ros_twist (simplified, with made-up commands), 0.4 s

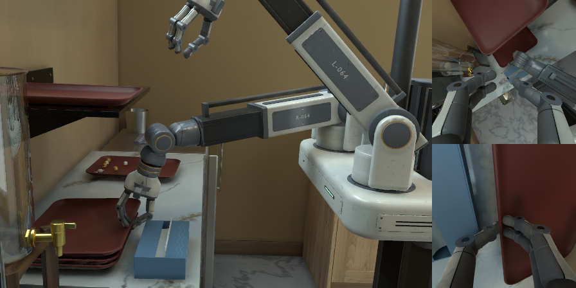R 652 50 62, 32 -2 -95, 95 0 32, 0, tips 0 -10 145, 12 5 144, -12 5 143. L 520 104 518, 46 3 -89, -56 -76 -32, 26, tips 0 23 146, 12 -21 146, -12 -20 147. Camera 463 1112 537, -3 -97 -23, -100 2 4

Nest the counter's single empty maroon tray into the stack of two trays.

right_twist: {linear: {x: 0.000, y: 0.000, z: 0.000}, angular: {x: 0.00, y: 0.00, z: 0.00}}
right_gripper: {position: 0.010}
right_thumb: {thumb_x: 0.000, thumb_y: -0.029, thumb_z: 0.003}
right_index: {index_x: 0.000, index_y: 0.028, index_z: 0.006}
right_middle: {middle_x: 0.000, middle_y: 0.027, middle_z: 0.005}
left_twist: {linear: {x: 0.000, y: 0.000, z: 0.000}, angular: {x: 0.00, y: 0.00, z: 0.00}}
left_gripper: {position: 0.026}
left_thumb: {thumb_x: 0.000, thumb_y: 0.000, thumb_z: 0.000}
left_index: {index_x: 0.000, index_y: 0.000, index_z: 0.000}
left_middle: {middle_x: 0.000, middle_y: 0.000, middle_z: 0.000}
